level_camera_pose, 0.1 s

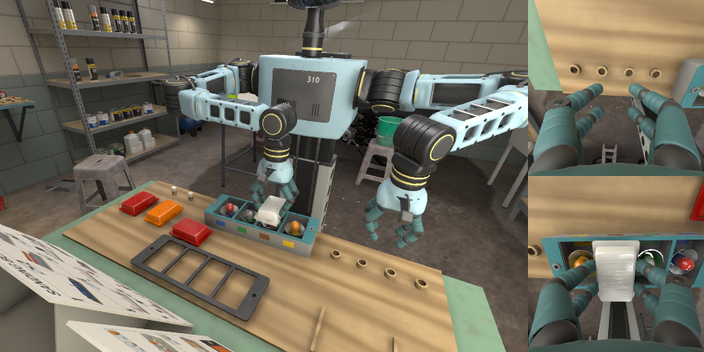R 37 364 533, 0 100 0, -92 0 38, 47, tips 19 -32 131, 19 32 131, -19 32 131, -19 -32 131. L 279 346 416, 5 99 11, -92 0 39, 33, tips 19 25 131, 19 -25 131, -19 -25 131, -19 25 131. Base. Camera 464, 2 47 89, 100 -4 0
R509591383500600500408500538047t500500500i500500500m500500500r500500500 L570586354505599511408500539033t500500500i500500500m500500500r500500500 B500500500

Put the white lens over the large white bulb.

R509592383505600501407504537033t500505499i500494499m500494499r500506499 L570586354505599511408500539034
